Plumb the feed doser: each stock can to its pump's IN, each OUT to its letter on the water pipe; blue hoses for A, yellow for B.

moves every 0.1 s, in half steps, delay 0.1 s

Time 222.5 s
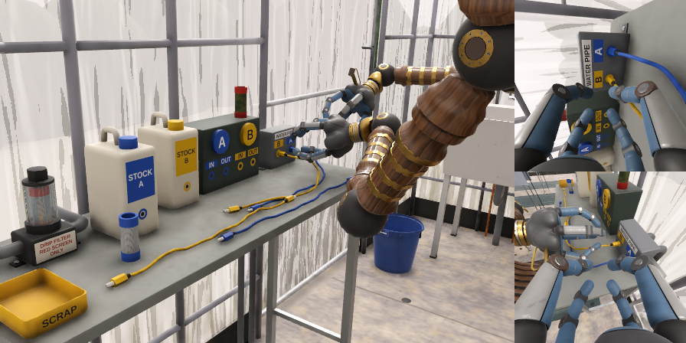C517 R566580658433553448486560579043t500469679i532500679m501531678r469500679e701536637 L536588629419529551555569548047t500535678i532500679m500468679r468500679e558598499

Lt500498500
Lt500499500
hold
hold
R493488474507498498500e498484506 L493490477495502493500
R481482450511494496500e499472507 L480484454491506485500
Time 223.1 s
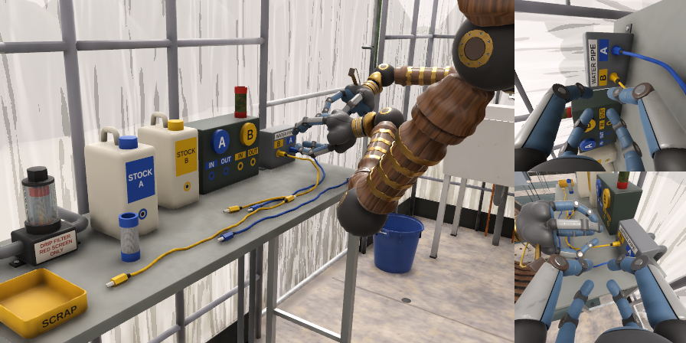C517 R566580658433553448486560579043t500469679i532500679m501531678r469500679e701536637 L536586628419529551554569548044t500532679i532500679m500468679r468500679e558597500

R467488426517494495500e491468511 L459494435486510479500
R454504410521492496500e487474510 L441510426483512474500
R448512404522492497500e476472514 L434518423479512471500
R450518405522492497500 L434522423478512473500
R452518406526490500500 L438522421478512473500
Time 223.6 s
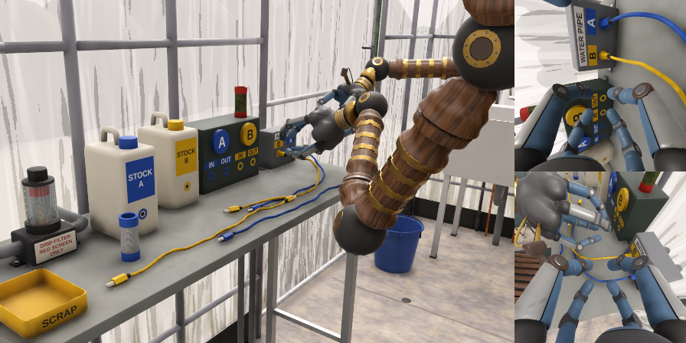C517 R556580639438563453483547586043t500469679i532500679m501531678r469500679e699527640 L525587612432551552572562533044t500532679i532500679m500468679r468500679e554603487

R452516406527488501500e457464519 L439522416477512471500
R451516403528488504500e448456520 L439520412475510473500
R451514403531486506500e441450520 L442520409473510473500
R456512407531484509500e438454517 L446516407473510473500
R463512415528486509500 L450512408474508475500
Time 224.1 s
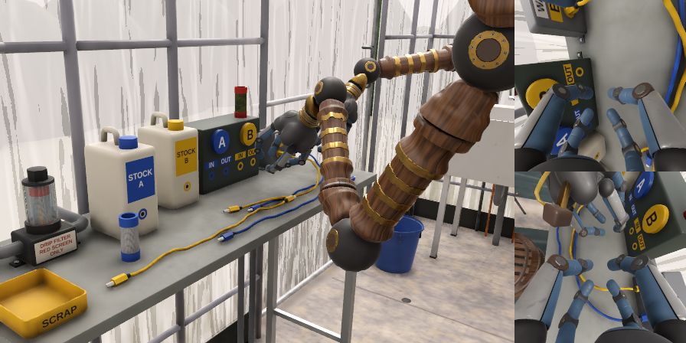C517 R543585614441573464472523593043t500469679i532500679m501531678r469500679e687515645 L510594589454576545588546511044t500532679i532500679m500468679r468500679e549606476

R476508440519490508500 L465506434481506482500
R487500467511494506500 L481500462487502490500
R495500483508496503500 L492500478492502494500
R495500483508496503500 L490500480494502495500
R494500482508496503500e483496502 L487500477492500494500e477488494
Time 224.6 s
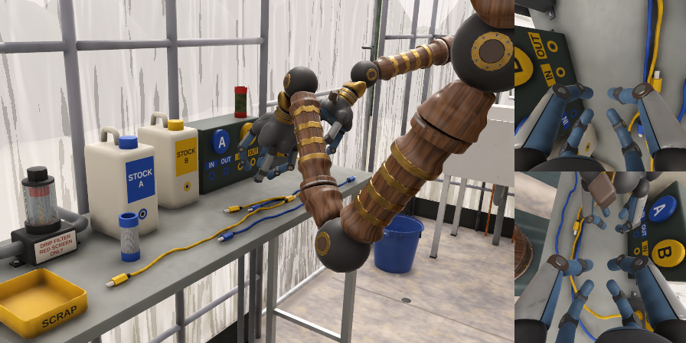C517 R537588600439574471463506593043t500469679i532500679m501531678r469500679e677509647 L503596573468588536594534500044t500532679i532500679m500468679r468500679e544605474

R492500481505496504500e483496502 L487500477492502494500e466484488
R493500479505496504500 L488498480494502495500e454480481
R495502481508496503500 L491494483497502495500e428470469
R493500479509496505500 L489496476495504493500e406456452
R489502469512492507500 L479500456489506489500e395442443
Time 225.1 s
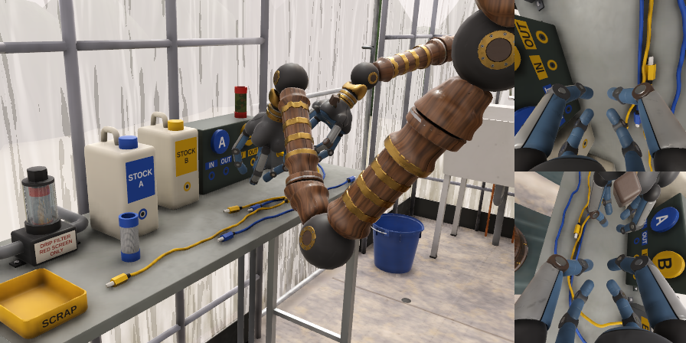C517 R535588596438574473459499591043t500469679i532500679m501531678r469500679e674508647 L500596568473591531595530497044t500532679i532500679m500468679r468500679e533600469

R483502456517488511500 L470498441482508484500e390426439
R481502450519486515500 L465492434479510481500e390414442
R481502447519484518500 L459486429476510479500e396402444
R480502444521482522500 L457482431473512479500e407400450
R481500447523480523500 L461484439476512481500e426408462
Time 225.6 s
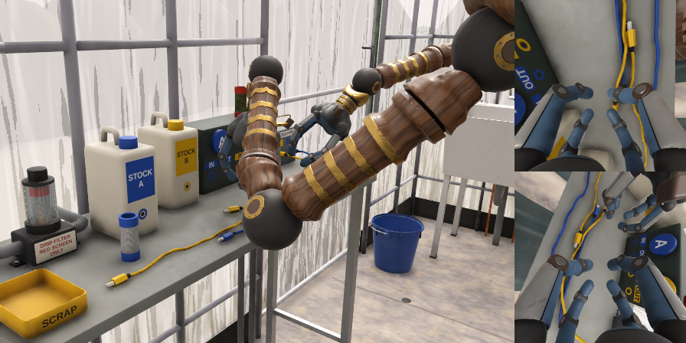C517 R530589585433570477450480585043t500469679i532500679m501531678r469500679e669516647 L492596553486598517598516486044t500532679i532500679m500468679r468500679e505581452

R484500449520480523500 L469492453480510484500e445424472
R484500452517480524500 L476506469486508489500e462442478
R486500453516478525500 L486514482491506493500e475460483
R485502458515478527500 L496510489e488480493
R485502460513480525500
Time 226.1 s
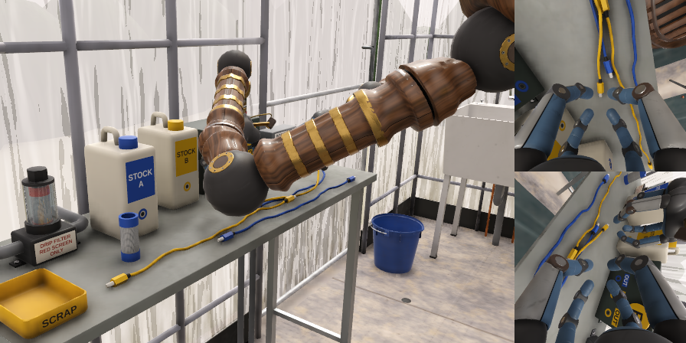C517 R525589572423558474443454568043t500469679i532500679m501531678r469500679e666531645 L485596541499600501597501476044t500532679i532500679m500468679r468500679e492563443

R487504465508482522500
R488506470506484518500
R487512477505488514500
R488516480503492510500
R493508489501496506500
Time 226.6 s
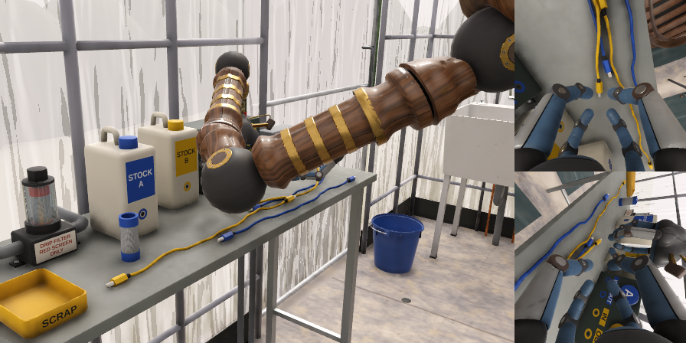C517 R521591563418546466443438554043t500469679i532500679m501531678r469500679e665542643 L485597541499600501597501476044t500532679i532500679m500468679r468500679e491562443

hold
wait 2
R501500498
hold
R501500498 L500500500
L502500501
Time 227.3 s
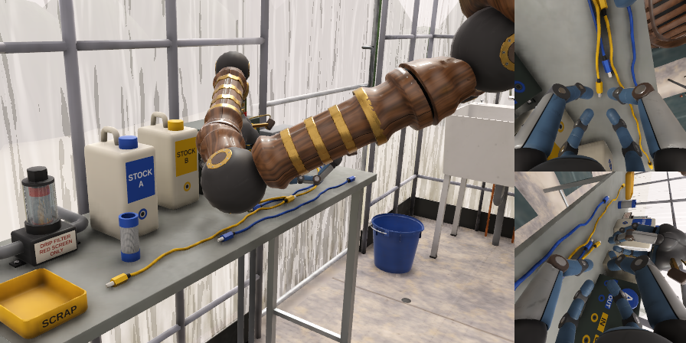C517 R520592562417544465444437553043t500469679i532500679m501531678r469500679e665544642 L485597541499600501597501476044t500532679i532500679m500468679r468500679e491562443

hold
hold
L501520498500498500500e497492495
L502540501500496500500e493486489
R501500498 L500548503500496500500e490482487
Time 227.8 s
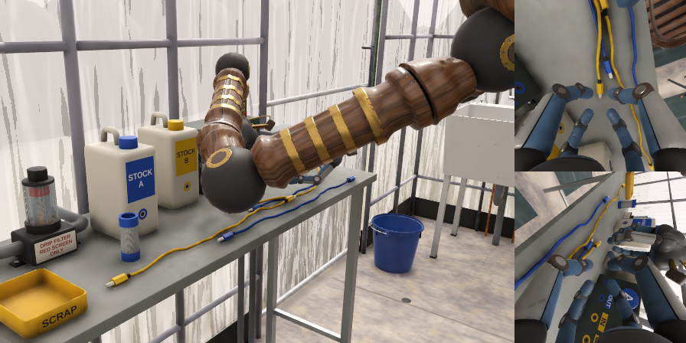C517 R520592562417544465444437553043t500469679i532500679m501531678r469500679e665544642 L485599541499600500597501477044t500532679i532500679m500468679r468500679e491561442

L502548501501496498500e489480489
L500542500e489478489
L501530498e489476491
L501516498e492484497
L501504498
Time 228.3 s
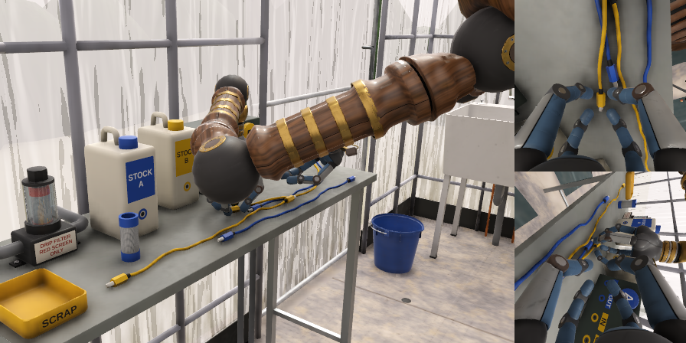C517 R520592562417544465444437553043t500469679i532500679m501531678r469500679e665544642 L485611542500600500598500479044t500532679i532500679m500468679r468500679e488556439

hold
hold
Lr499500500
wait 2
Rt500501500i499500500r501500500 Lt500495500i495500500m500504500r504500500
Rt500506498i491500497m499493497r508500497
Rt500502500i498500500m499499500r502500500 Lt500495500i495500500m500504500r504500500
Rt500504498i494500498m500495498r506500498 Lt500495500i495500500m500505500r504500500
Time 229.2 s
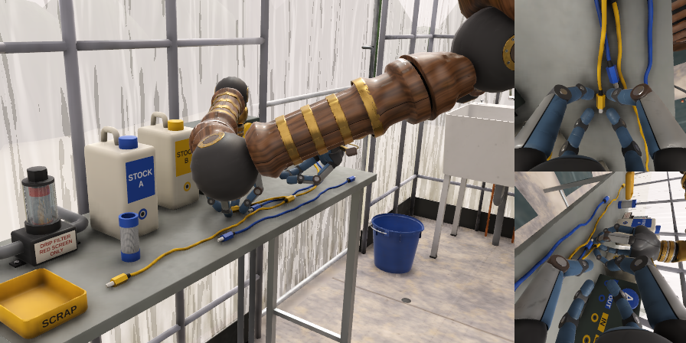C517 R520592562417544465444437553040t500471678i529500678m500530678r471500678e665544642 L485611542500600501598500479038t500528679i528500679m500470679r471500679e488555438

Rt500510496i487500494m500487495r513500494 Lt500495500i495500500r504500500
Rt500501500i500499500m500501500r500500501 Lt500495500i495500500m500505500r504500500
Rt500495502i506500503m500505503r494500503 Lt500495500i494500500m500505500r505500500
Rt500493503 Lt500501500i500500499m500505500r505500500
Li500500499m500505500r505500500
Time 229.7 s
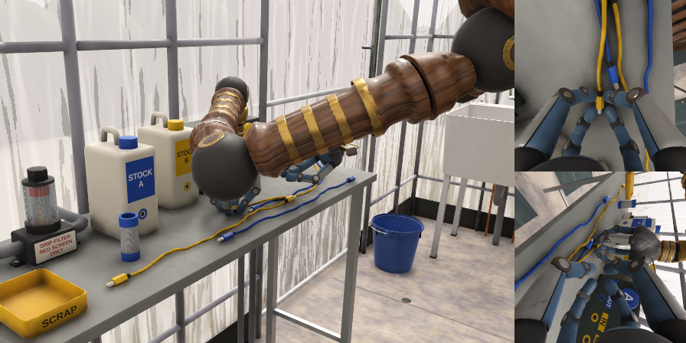C517 R520592562417544465444437553032t500474677i524500677m500525677r475500677e665544642 L485611542500600501598500479025t500522679i523500680m500477679r477500679e488555438

Lm500501500r505500500
Lt500498499i498500499m500501499r501500499
Lt500491496i487500494m499512494r511499494
Lt500484491i477500487m499522487r521499487
Lt500481489i472501483m499528482r527499482
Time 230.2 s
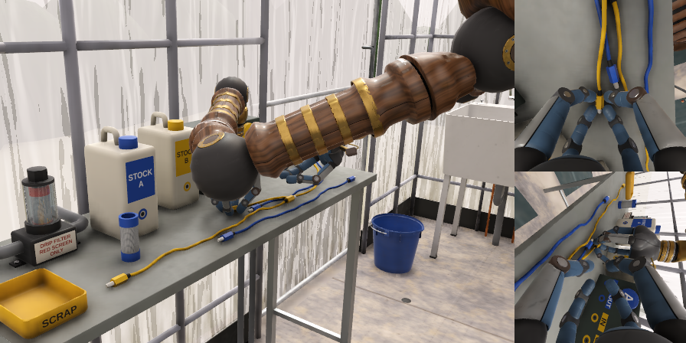C517 R520592562417544465444437553038t500471679i528500679m500528678r472500679e665544642 L485611542500600501598500479022t500522678i522499678m501480678r481501678e488555438

Li476503485
Lt500485492i480505488m498524485r523496485
Li480508488m498518489r516495490
Li480508487
Li480509487r516495489
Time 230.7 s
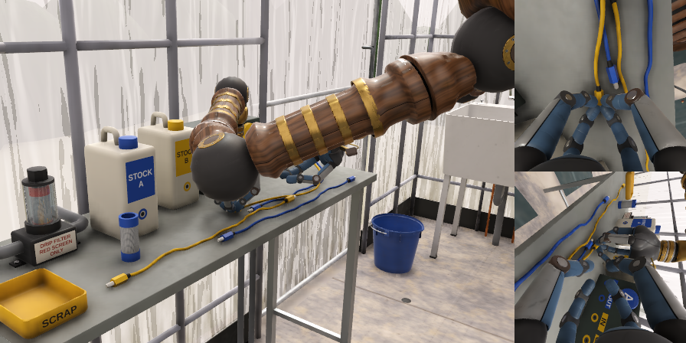C517 R520592562417544465444437553038t500471679i528500679m500528678r472500679e665544642 L485611542500600501598500479006t500514675i515495675m501488675r489503674e488555438

hold
Li480510487r516494489
hold
L501490498
L502472497500500503500i479511486r516493489
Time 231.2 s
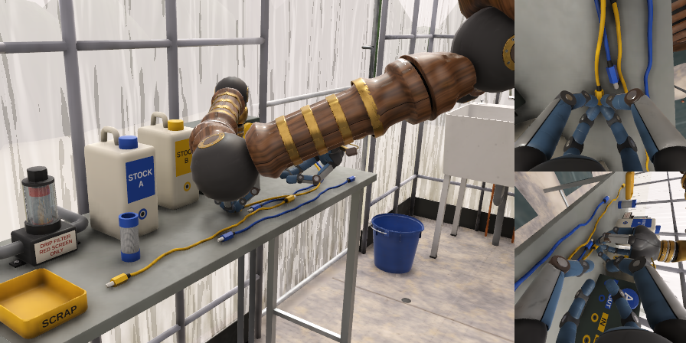C517 R520592562417544465444437553038t500471679i528500679m500528678r472500679e665544642 L485611542500600501598500479006t500514675i515496675m502488675r489502674e488555438

L501464496509500507500
L501468493520502513500t500488493i479504486m498519487r518498488
L501480488526502515500
L503488487528502517500e519524436
R491502493 L501492488528500517500e523528434
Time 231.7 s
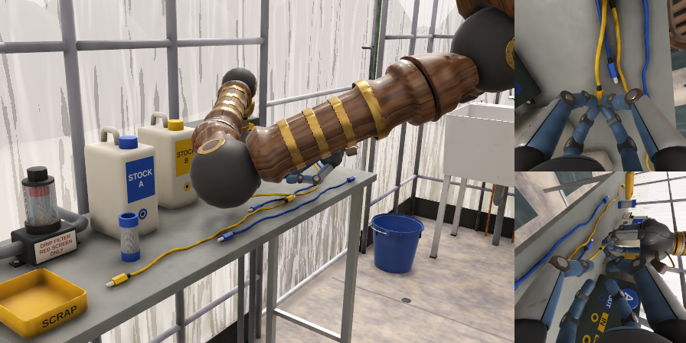C517 R520592562417544465444437553038t500471679i528500679m500528678r472500679e665544642 L485604541492599513597511479006t500515675i515496676m502489675r489503674e489556430

R472506483 L502494491528500517500e528534435
R460510476 L500494490529502518500e535538436
R457510471 L500494490529502518500e541540435
R455510470 L501492488528502517500
R457510471 L503492490526502515500
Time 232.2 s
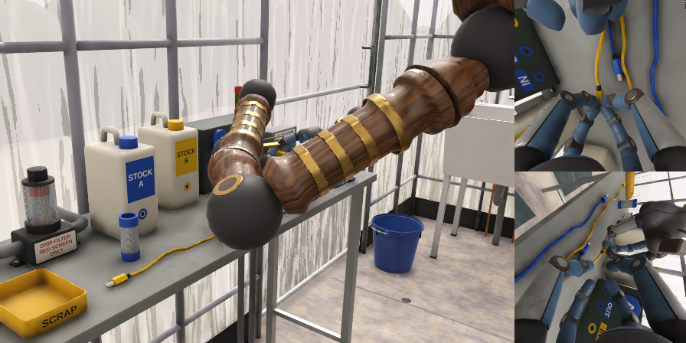C517 R512594557417544464444437553038t500471679i528500679m500528678r472500679e656549640 L484602540476589538593532484006t500515675i515496676m502489675r490503674e497565412

R459514475502500501500 L503494492525502514500
R460518476e450520483 L502496494520500513500
R467524477 L502496497514500508500
R477528484
R488522493
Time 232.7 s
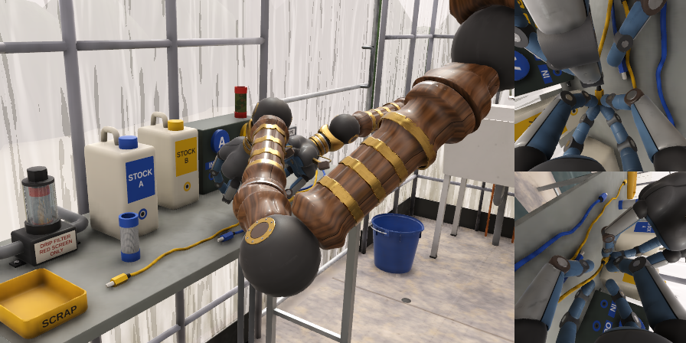C517 R500599550417544464444436552038t500471679i528500679m500528678r472500679e643555635 L484601539467577555589545490006t500515675i515496676m502489675r490503674e509575400

Li479505486m499518487r517496488
R503500500
hold
L501498498
hold
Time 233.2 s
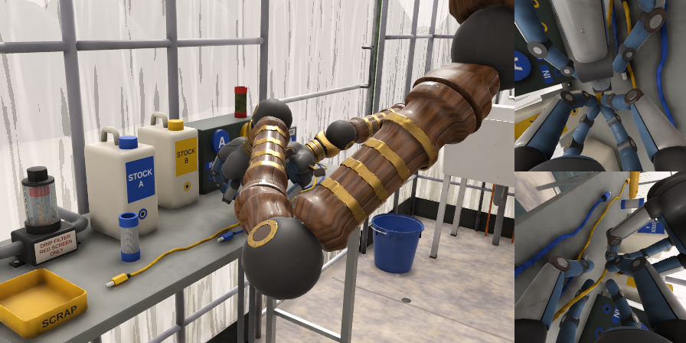C517 R498602549417544465444436553038t500471679i528500679m500528678r472500679e641558634 L484601539467576555589546491006t500515675i515496676m502489675r490503674e509575399

hold
R503496502
hold
R503498500
hold
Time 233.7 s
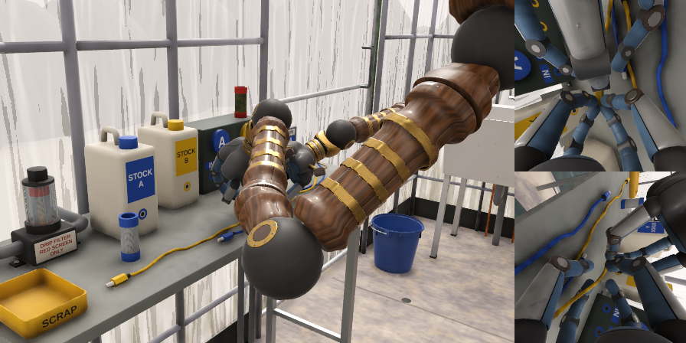C517 R498602550417544465444436553038t500471679i528500679m500528678r472500679e642558634 L484601539467576555589546491006t500515675i515496676m502489675r490503674e509575399

hold
R497498498t500503500i498500500m500498500r502500500
R492498494t500505500i495500500m500496500r504500500
R489498491t500505500m500496500r504500500
R489498491t500505500i495500500m500495500r505500500
R489498491t500505500i495500500m500495500r505500500
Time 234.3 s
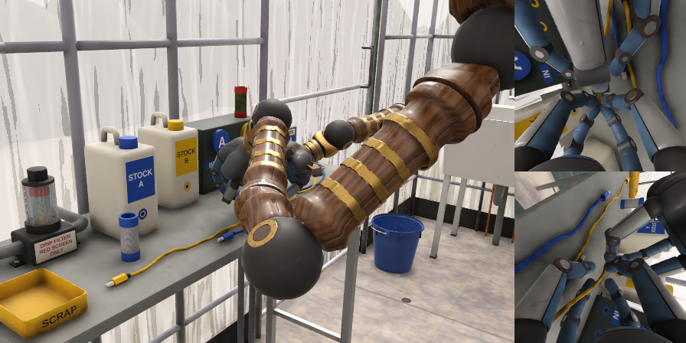C517 R497602549417544465444436553030t500475679i525500679m500525679r475500679e640559633 L484601539467576555589546491006t500515675i515496676m502489675r490503674e509575399

R491498493t500505500i495500500m500495500r505500500
R495498496t500505500i495500500m500495500r505500500
Rt500505500i495500500m500495500r505500500
Rt500505500i495500500m500495500r505500500
Rt500505500i494500500m500495500r505500500
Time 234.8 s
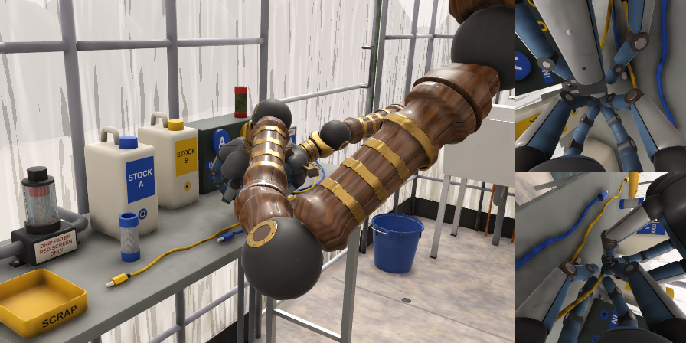C517 R494602547417544465444436553015t500483679i518500679m500518679r482500679e637559632 L484601539467576555589545491006t500515675i515496676m502489675r490503674e509575399

Rt500505500i494500500m500495500r506500500
Rt500506500i494500500m500494500r506500500
Rt500506499i493500499m500493499r507500499 Li479506486r517495487
Rt500507499i491500501m499492499r508501499
Rt500508500i490499500m499490500r504501498 L504498501
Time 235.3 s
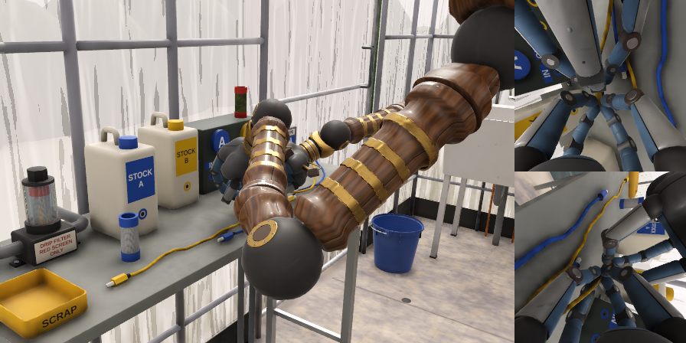C517 R494602547417544465444436553005t500490680i512501681m501514681r486499681e637559632 L484601538467576555589546491006t500514675i515496676m502489675r490502674e509575399

Rt500509499i492499497m499494497r507501497 Li479504486r517498488
R500500497t500512493i483499492m500485491r518501491
Rt500513492i481499491m501484491r521502492
Rt500512492i480498491m501481491r521500491
Rt500511494i483498492m500484493r517500493
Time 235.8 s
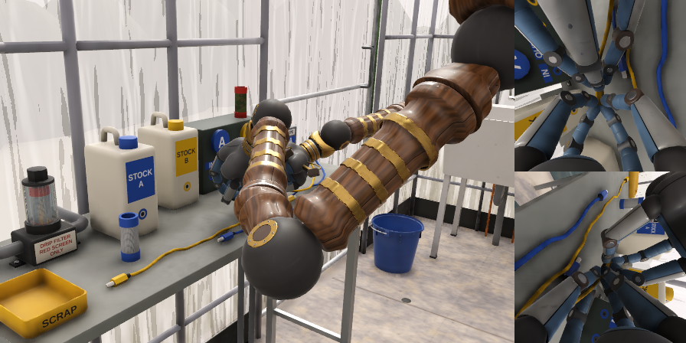C517 R494602547417544465444436553002t500491682i510502684m500513682r487500682e637559632 L483601538466576555588546491006t500515675i515496676m502489674r489503674e509575399

Rt500511493i482498491m499483491 Lt500490494i482504489m499516490r515498490
Rt500513493i481499491m499482491r518501491 Lt500496498i492502496m499507496r506499496
Rt500514492i479499490m499481490r519501490 Lt500501500i501500500m500499500r499500500
Rt500515492i477499489m498480489r520501489 Lt500501500r499500500
Rt500516491i476499488m499479488r522501488 Lt500502500i502500500m500499500r498500500
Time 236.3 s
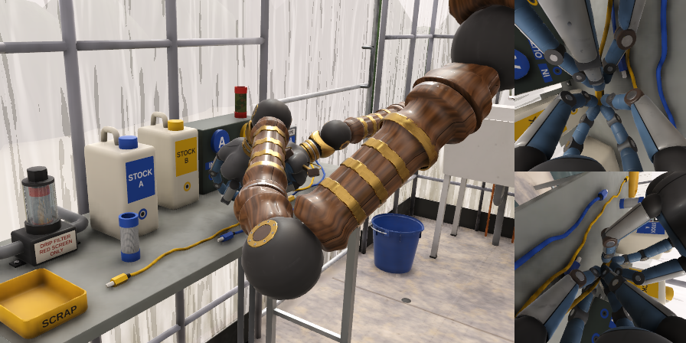C517 R495602548417544465444436553002t500490682i510501684m501512683r488499683e637559632 L483601538466576555588546490009t500515675i516495676m501487675r488502674e509575399

Ri476499487m499478487r523501487 Lt500504500i504501500m500495500r494500500
Rt500517490i474500486m499476486r524501486 Lt500512502i512502502m500486502r485499503
Rt500518489i473500485m499475485r525501485 Lt500512503i513503502m499485503r484498504
Rt500519489i472500484m499474484r526501484 Lt500509502i510503502m499488503r488498503
Ri470500483m499473483r527501483 Lr493499502
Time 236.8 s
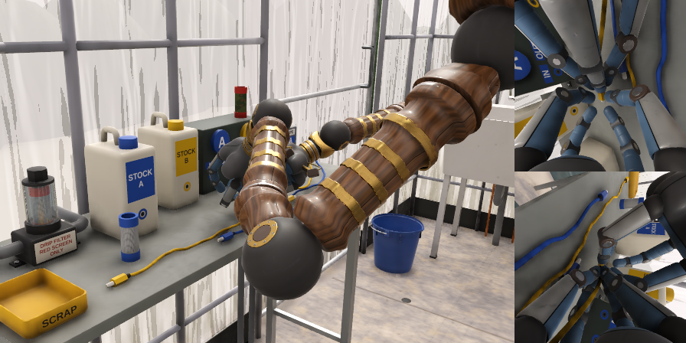C517 R494602547417544465444436553002t500490682i510500684m501512683r488499683e637559632 L484601539467576555589545491031t500527677i526498677m501476677r476501677e509575399

Rt500521488i469500482m499472482r529501483 Lt500502501m500496501
Rt500521487i468500481m499471481r530501482 Li502501501
Rt500522487i467499481m499469481r531501481
Rt500523486i465499479m499468479r532501480 L502490491t500501500
Ri464499478m499467478r533501478 L502482481
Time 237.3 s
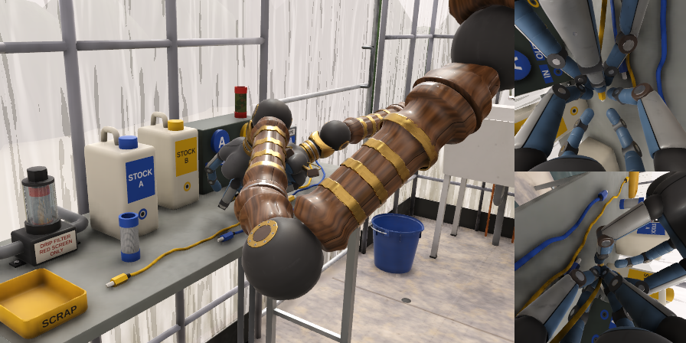C517 R494602547417544465444436553002t500491682i509501684m501512683r488499683e637559632 L484601539467576555589545491043t500531679i531500679m500469678r469500679e509575399

Rt500524484i463499477m499466477r534501477 L494476472e497482478
Rt500525484i462499476m499465476r535501476 L486474466e498476470
R504498501t500526483i461499475m499464475r537501475 L478474463e500478467
R508498503t500527483i460500474m499463474 L477476464e501480470
R514478511500504500500t500527482i459500473m499462473r539501473 L488478483499496494500
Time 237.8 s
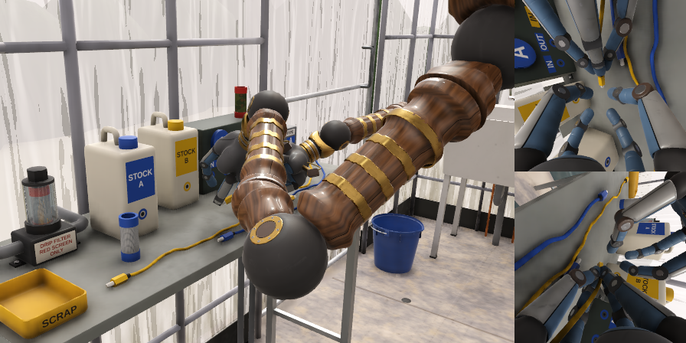C517 R494602547417544465444436553002t500491681i509500683m501512683r488499683e637559632 L481595531467576555589546491044t500532679i532500679m500468679r469500679e510570392

R519452518500510500500t500528482i457499472m499461472e519494508 L503478505498492486500
R527450531499520502500t500529481i456499471m499460471r541501471e537520496 L522480533499488476500
R532464543500530503500t500530480i455500469m499459469r542501470e553558478 L535484553499484469500
R533484552499536504500i454499469m499458469r543501469e559582460 L539488561500484467500
R530494552499538504500t500531478i454499467m499457467r544501467 L537488560502484468500
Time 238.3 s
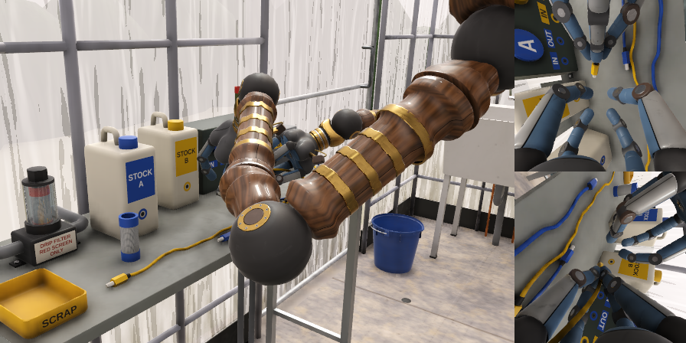C517 R500593554413543477452436560002t500491681i509501683m501512683r488499683e646564631 L483590535476581553595530498044t500532679i532500679m500468679r469500679e504569400

R529504551501538506500t500532478i453499466m499456466r545501466 L532486553503486467500
R527510549502538504500t500533477i452500465m499455465r546501465 L526486548506488467500e488508554
R526516551502538504500i451500464m499454464r546501464 L521486542509490466500e496510540
R525520553502538504500t500534476i450499463m499453463r547501463 L517486536510490465500e503516532
R523522559503538505500t500535475i449499461m499452461r548501462e527560437 L514484534512492466500
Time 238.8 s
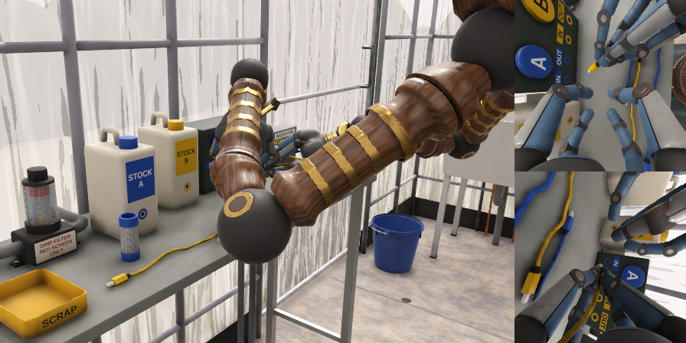C517 R507594570409540507477435572002t500491681i508501683m501512683r488499683e659586616 L491587549495584554599498511044t500532679i532500679m500468679r469500679e500571416

R522522566503538505500i448500460m499451460r549501460e523552439 L511484531513494467500
R523516574503538505500t500536474i447500459m499450459r550501459e520544445 L509486530516494467500
R526510577503538505500t500537473i446499457m499449457r551501458e517538450 L512486530519494466500
R533500564503536505500t500537472i445499456m499449456r552501457e509536449 L511486531519494469500
R537494550505536504500t500538472i444500455m499448455r552501456e502536448 L511488534521496470500
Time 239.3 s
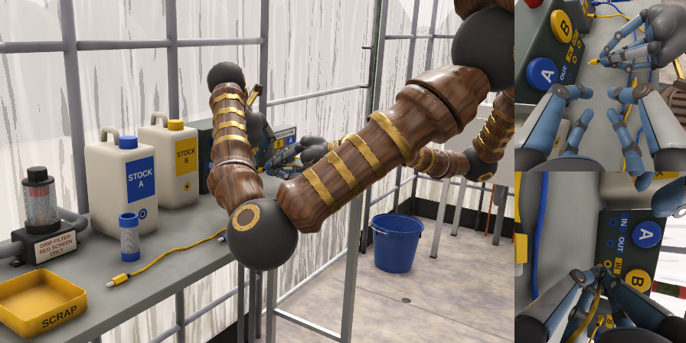C517 R513599590415535539506433574002t500491681i508500683m501512683r488499683e667598602 L495583558518574565592464515044t500532679i532500679m500468679r469500679e503577422

R532496540505534504500t500539471i443500453m499447454r553501454e491534450 L513490533520498475500
R520504536505532504500t500539470i443499452m499446452r554501453e483530454 L512492530519498479500
R503514532503522502500t500540469i442499450m499446451r555501451 L511494524517498485500
R487522526502512501500t500540468i441499449m499445450r555501450 L510496520514498488500
R489516514r556501450 L507496511508498493500
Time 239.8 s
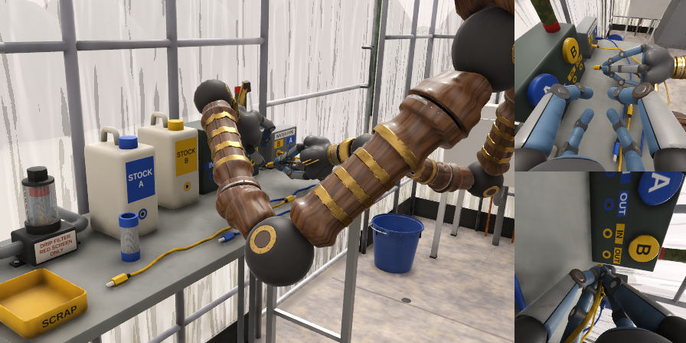C517 R519600602428531562528431567001t500491681i508500683m501512683r488499683e665606590 L498580567531557576582443510044t500532679i532500679m500468679r469500679e510586427

R498506503
hold
R503498500
hold
hold
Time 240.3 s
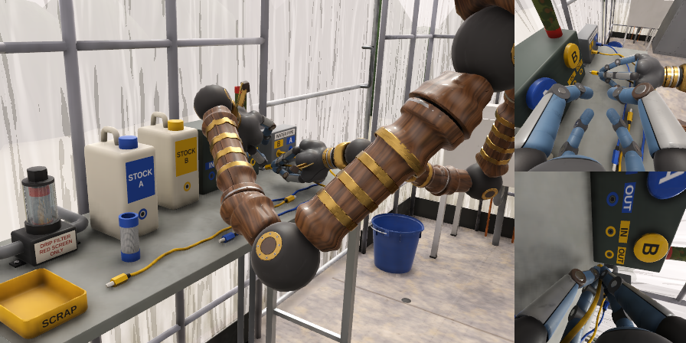C517 R518602604429531564529431566001t500491681i508500683m501512683r488499682e664607589 L499580569532553579580440508044t500532679i532500679m500468679r469500679e512588427

hold
hold
L503498500
L504498501
hold
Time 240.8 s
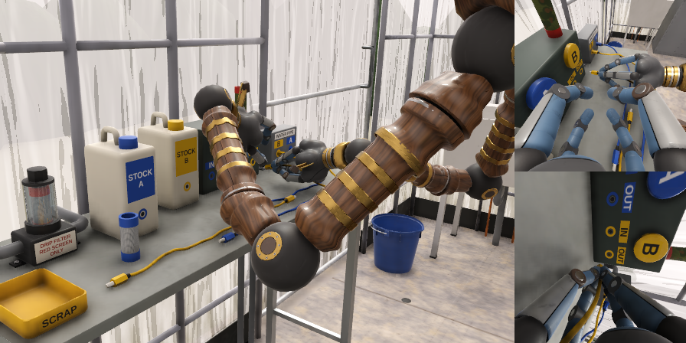C517 R518602604429531563529431566001t500491681i508500683m501512683r488499682e664607589 L499580569532553579580440508044t500532679i532500679m500468679r469500679e512588427

hold
hold
R502496497505492507500
R502496497507484513500
R504496498508482516500
R505498497508480516500
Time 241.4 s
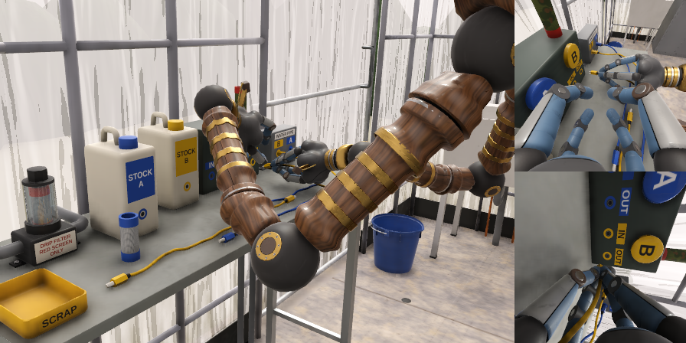C517 R517601604424525560529430566001t500491681i508500683m501512683r488499682e668605592 L499580569532553579580440508044t500532679i532500679m500468679r469500679e512588427

R504498495509480515500
R504496495509482515500
R502498497505488509500
hold
hold
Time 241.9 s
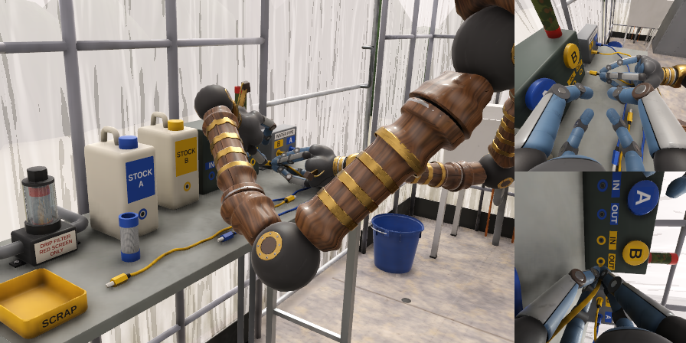C517 R518600602414512549527429565001t500491681i508500683m501512683r488499682e678600597 L499580569532553579580440508044t500532679i532500679m500468679r469500679e512588427

hold
hold
hold
hold
hold
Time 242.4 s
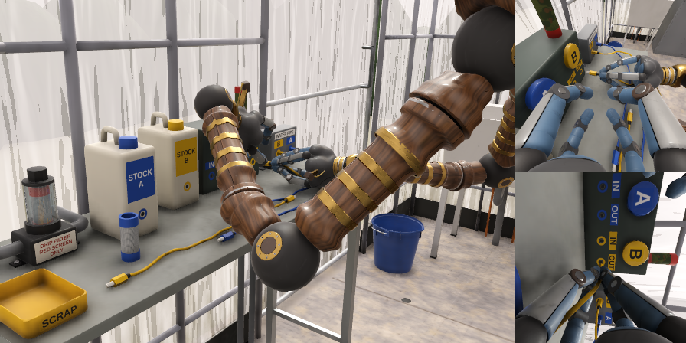C517 R518601603413512549527429565001t500491681i508500683m501512683r488499682e678600598 L499580569532553578580440508044t500532679i532500679m500468679r469500679e512588427

hold
hold
hold
hold
hold
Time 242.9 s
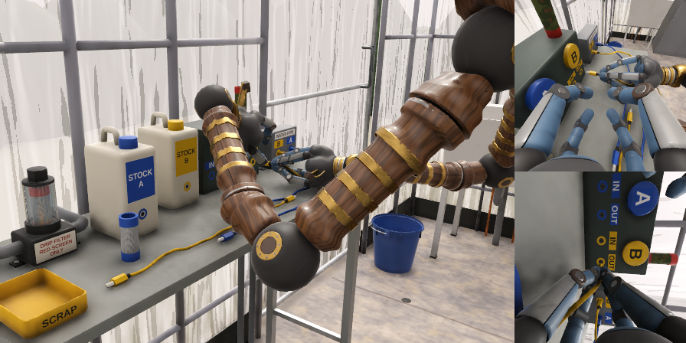C517 R518601603413512549527429565001t500491681i508500683m501512683r488499682e678600598 L499580569532553579580440508044t500532679i532500679m500468679r469500679e512588427

hold
hold
hold
hold
hold
